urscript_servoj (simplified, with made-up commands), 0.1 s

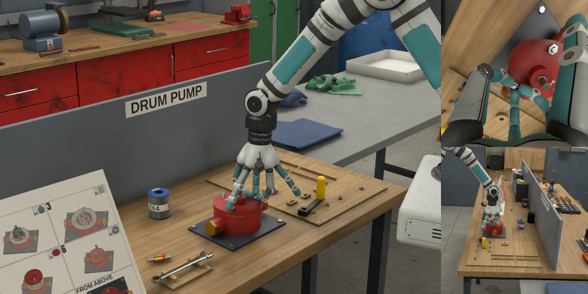R joints 2 28 113 8 38 23, 550 1 917, 2 8 -100, 85 -52 -3, 14, tips 0 -14 133, 107 -35 134, 9 12 133, -9 13 133, -107 -35 134. Torso joints 701. Base. Camera -1 1384 1613, 40 -85 -35, -91 -42 -1
servoj([0.0427, 0.4920, 1.9784, 0.1402, 0.6569, 0.3945])
rq_move(233)
set_thumb([0.000, -0.014, 0.133])
set_index([0.107, -0.035, 0.134])
set_middle([0.009, 0.012, 0.133])
set_ring([-0.009, 0.013, 0.133])
set_little([-0.107, -0.035, 0.134])
set_torso([0.701])
set_base([0.000, 0.000, 0.0000])

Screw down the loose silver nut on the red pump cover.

servoj([0.0426, 0.5024, 1.9635, 0.1379, 0.6794, 0.1969])
set_index([0.112, -0.037, 0.130])
set_middle([0.009, 0.012, 0.132])
set_ring([-0.009, 0.012, 0.133])
set_little([-0.112, -0.036, 0.130])
